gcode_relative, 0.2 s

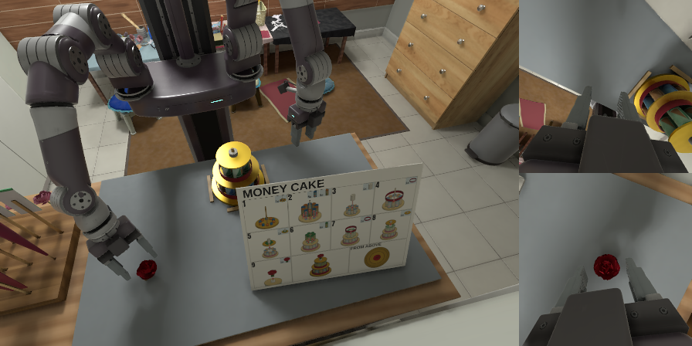R 608 -204 94, 37 23 -90, 54 -84 1, 64. L 372 300 175, 0 -1 -100, 34 -94 1, 44. Base. Camera 868 65 725, -58 11 -81, 23 97 -3

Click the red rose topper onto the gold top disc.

T1 G91 G1 X1.0 Y0.2 Z-8.4
